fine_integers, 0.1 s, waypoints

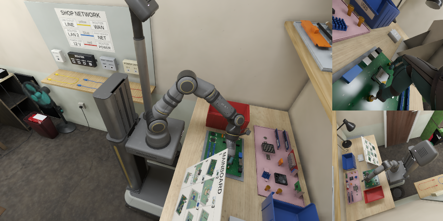R 454 -10 36, 0 0 -100, 1 -100 0, 29, tips 13 10 91, 13 66 92, 5 37 53. Base. Camera 313 -545 839, -25 68 -69, 95 32 -3
45437,-973,3560,-31410,-165,-24,2943,1295,983,9125,1317,6637,9151,524,3736,5308,0,0,0

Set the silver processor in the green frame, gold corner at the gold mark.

45449,-1004,4515,-31400,-44,-30,2807,1342,1101,9124,1243,6641,9148,524,3667,5466,1,1,0
